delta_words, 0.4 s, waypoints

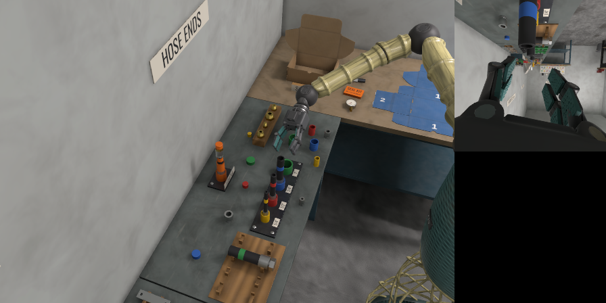R 170 1152 1126, -43 38 -82, 82 -23 -53, 59. Base. Camera 1388, -3 72 69, 100 4 0

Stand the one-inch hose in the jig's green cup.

R left 38 up 28 near 83 tipaway 3 ccw 2 tipright 25 B500500500
